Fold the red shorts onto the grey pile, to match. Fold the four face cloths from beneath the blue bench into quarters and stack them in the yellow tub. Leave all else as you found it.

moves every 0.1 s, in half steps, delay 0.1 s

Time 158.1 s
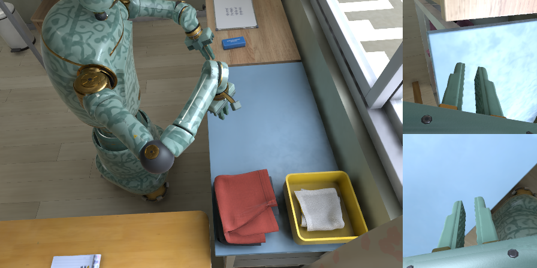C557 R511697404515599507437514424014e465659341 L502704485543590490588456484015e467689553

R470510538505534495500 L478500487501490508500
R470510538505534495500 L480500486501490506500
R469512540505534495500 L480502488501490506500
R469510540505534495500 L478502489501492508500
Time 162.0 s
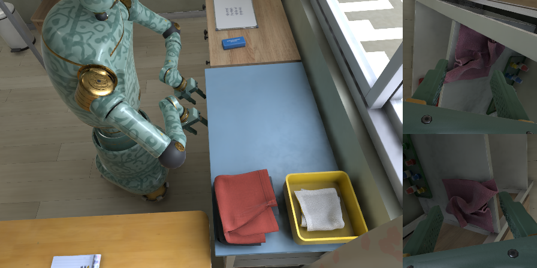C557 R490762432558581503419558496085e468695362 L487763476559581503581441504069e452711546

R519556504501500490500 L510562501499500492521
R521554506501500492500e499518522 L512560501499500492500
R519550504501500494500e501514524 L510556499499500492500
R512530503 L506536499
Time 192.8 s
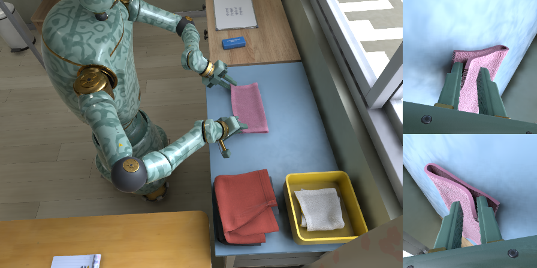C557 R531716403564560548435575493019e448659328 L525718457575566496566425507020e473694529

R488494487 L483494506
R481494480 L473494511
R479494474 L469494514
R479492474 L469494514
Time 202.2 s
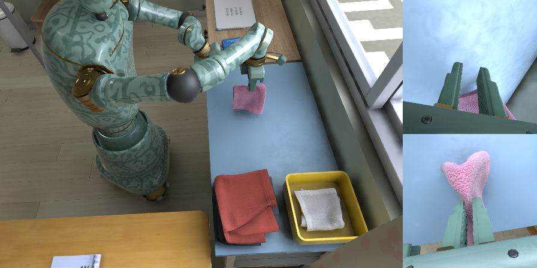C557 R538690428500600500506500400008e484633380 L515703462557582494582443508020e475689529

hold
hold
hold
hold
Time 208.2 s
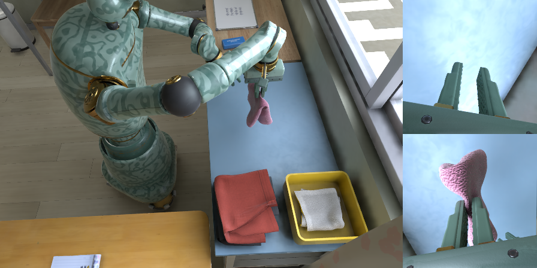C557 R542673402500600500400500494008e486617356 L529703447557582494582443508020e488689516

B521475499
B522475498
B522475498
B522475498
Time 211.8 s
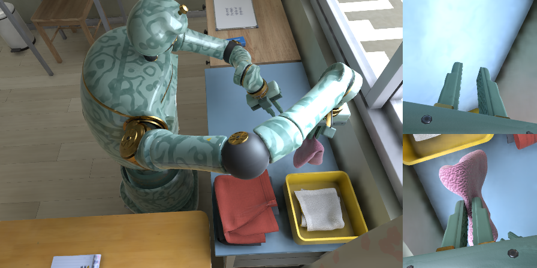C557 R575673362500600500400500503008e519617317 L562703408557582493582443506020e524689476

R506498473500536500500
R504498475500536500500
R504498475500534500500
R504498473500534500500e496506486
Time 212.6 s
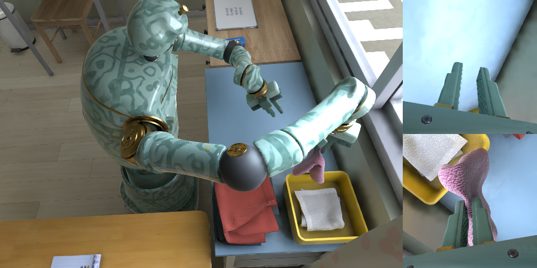C557 R578673351500600500414500551008e517619312 L562703408557582493582443506020e524689476

R504498473498534500500e496508488
R504500473500534500500e499506490
R504498475500536500500e497504490
R504496475500536500500e499506492
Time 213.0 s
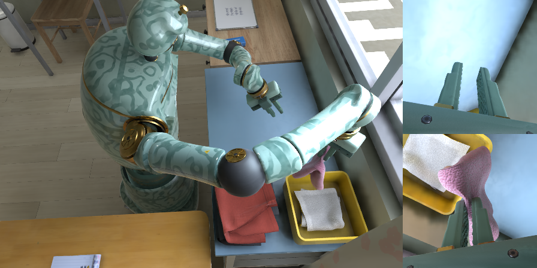C557 R579673346500600500429500570007e517620309 L562703408557582493582443506020e524689476

R504498475500534500500e499506492
R506500475500534500500
R506498473498534498500e497504492
R504500471487530496500e499504496
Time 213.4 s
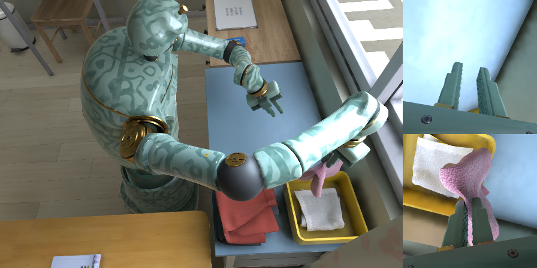C557 R581673340500600500448500586007e516621308 L562703408557582493582443506020e524689476

R506504469477524493500
R508506471471520492500
R507504469471520492500
R506504469471520492500e506494515
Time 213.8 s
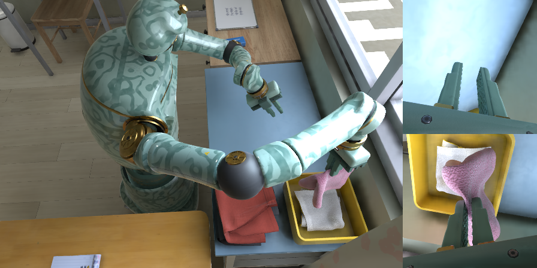C557 R582674334503599484464516592007e516621308 L562703408557582493582443506020e524689476

R506504469471520492500e508504511
R506504469469520493500e510506515
R506502469468520491500e511502517
R506502469468518491500e513506516
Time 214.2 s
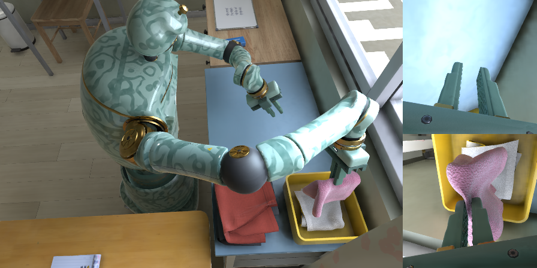C557 R584675327505593463479537590007e518621311 L562703408557582493582443506020e524689476

R504502469471518492500e513506518
R504504469471520492500e517510522
R506504471471520492500e513510520
R503514477473512494500e517516518
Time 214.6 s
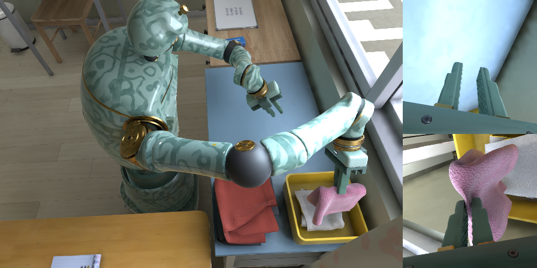C557 R585676321503583444493556582007e521622315 L562703408557582493582443506020e524689476

R500526486477504497500
R498534488478500499500
R500534488480500499500e513528506
R499524478486500500497e507528491
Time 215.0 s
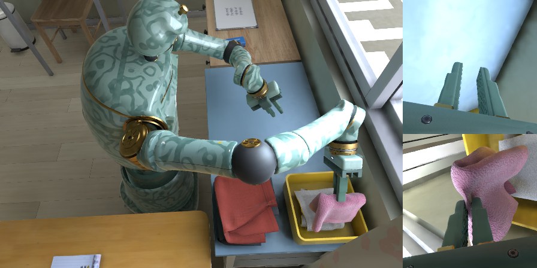C557 R585682318503572431497569572007e524625318 L562703408557582493582443506020e524689476

R499516466e496522476
R498510462e494518473
R500508462e492516473
R500508462e492514475
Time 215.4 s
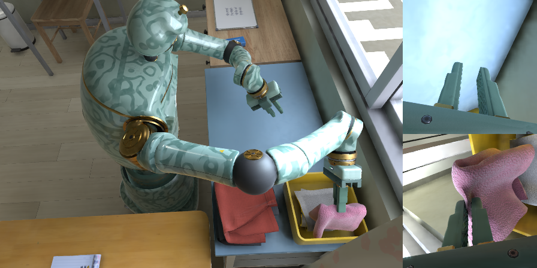C557 R586685311502570428497572570007e524631314 L562703408557582493582443506020e524689476

R501510464e491510477
R499512478
R499514490
R498516498
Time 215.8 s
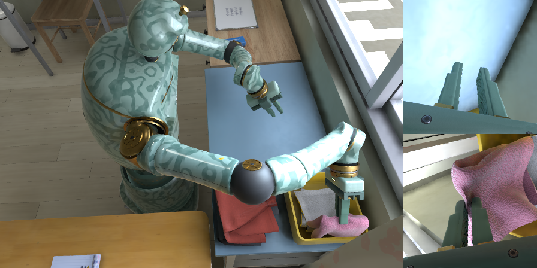C557 R586688305502570428497572570007e523633310 L562703408557582493582443506020e524689476

R500518498
R499518496
R498516498
R497510508
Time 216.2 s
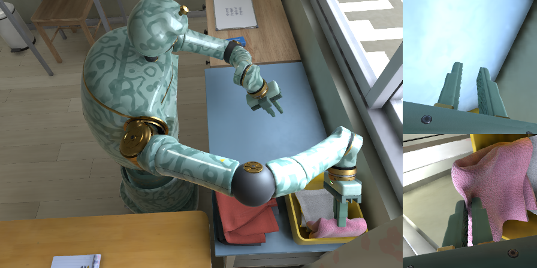C557 R586692304502570428497572569007e523635310 L562703408557582493582443506020e524689476

R498506516502500500500
R499504522
R497502523504500499500
R497502523504500499500
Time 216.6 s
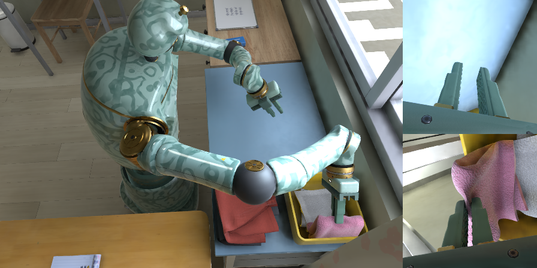C557 R586694308502570429497571570007e524636311 L562703408557582493582443506020e524689476

R497502523506500499500
R498504525506500501500
R500504524508500501500
R500502524508500501500
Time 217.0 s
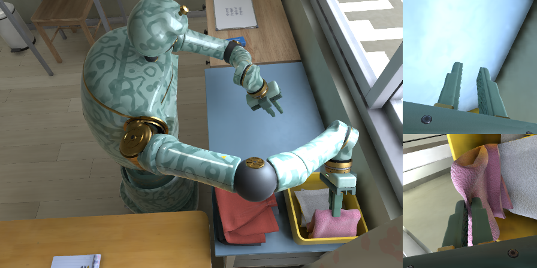C557 R585695313502574432497568574007e525635312 L562703408557582493582443506020e524689476

R497502523508500499500
R498502514
hold
hold
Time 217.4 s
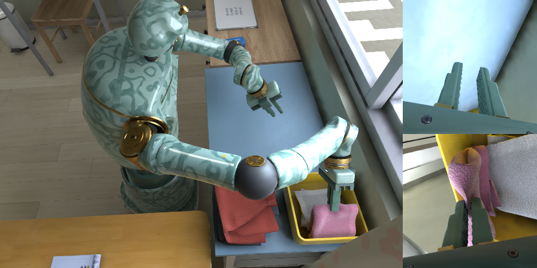C557 R585695316503576435497565576007e525635313 L562703408557582493582443506020e524689476

R498498500
R498498502
R498500512504500501500
R498500525508500501500
R497500533510500501500
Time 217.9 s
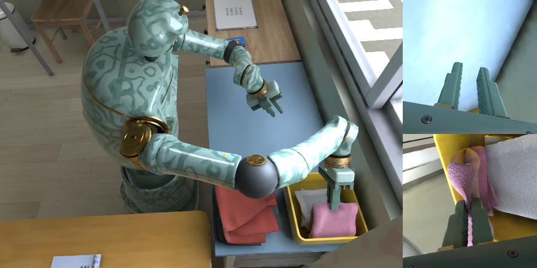C557 R585695318502577437497563577007e525635314 L562703408557582493582443506020e524689476

R497500535510500501500
R499502535510500501500
R499504533512500500500
R498512531516500500500
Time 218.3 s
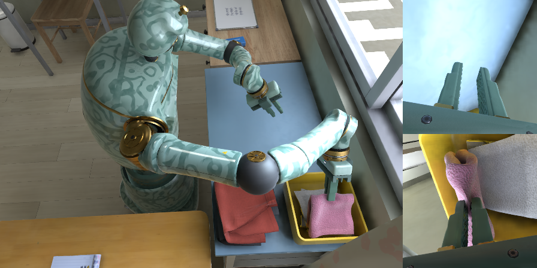C557 R585696325502582442497558582007e526635316 L562703408557582493582443506020e524689476

R496520527522500501500
R498526525524500500500
R498526525526500500500
R497528521524500500500
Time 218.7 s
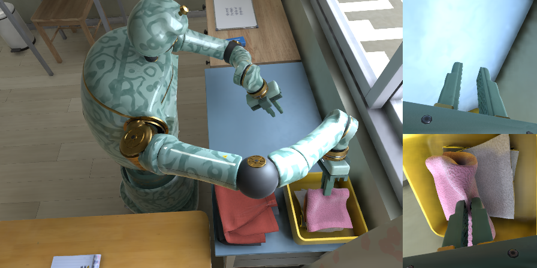C557 R585700330502589455496545589007e526637315 L562703408557582493582443506020e524689476

R498526516524500500500
R498528512522500501500
R499528510522500501500
R499524508520500499500
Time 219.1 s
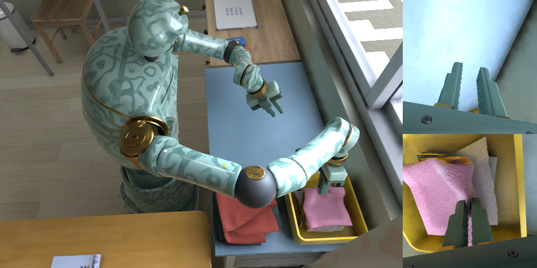C557 R585706334501595470496530595007e525641311 L562703408557582493582443506020e524689476

R499520504516500500500
R496520503514500500500
R498518502512500500500
R498512502
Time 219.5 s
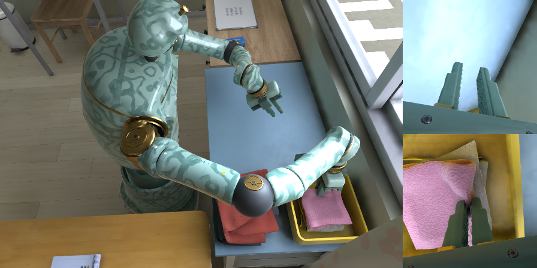C557 R585711335501598481496519598006e524645307 L562703408557582493582443506020e524689476

R500504500
hold
hold
R498498500504500501518
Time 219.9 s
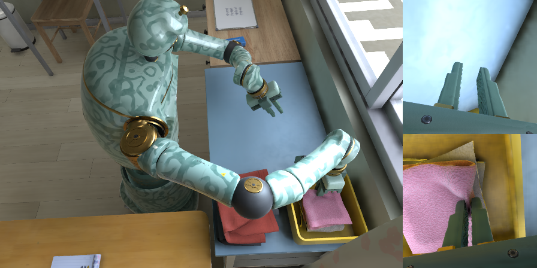C557 R585712335501599483496517598006e524646306 L562703408557582493582443506020e524689476

R498498502508500501500
R499496504510500501500
R499494504510500501500
R499486506508500501500
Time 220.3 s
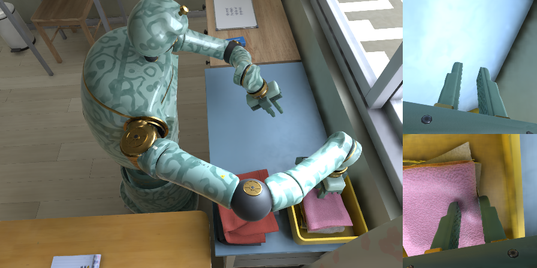C557 R585711335500599488496512599024e523647305 L562703408557582493582443506020e524689476

R499480506506500499500
R499476506506500499500
R497474505506500499500
R498466498506500501500
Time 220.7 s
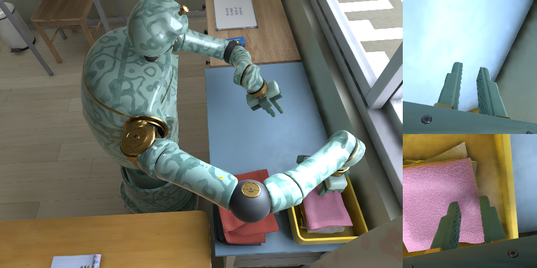C557 R585707337500600493496507600024e522646304 L562703408557582493582443506020e524689476

R499456494
R501450492504500499500
R497450490504500499500
R485448478504500501500
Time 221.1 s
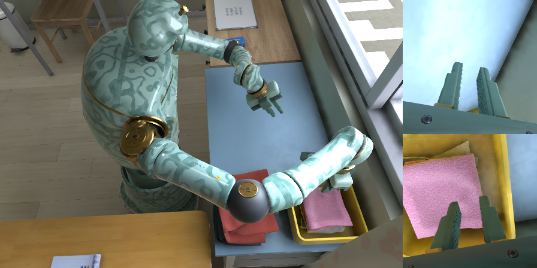C557 R585699335500600496496504600024e521642303 L562703408557582493582443506020e524689476

R473448466504500501500
R465446457504500499500
R466448459504500499500
R478466475
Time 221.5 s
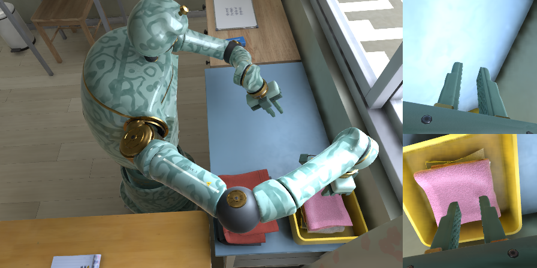C557 R579688328501600499496501600024e516638297 L562703408557582493582443506020e524689476

R491488491
hold
hold
hold
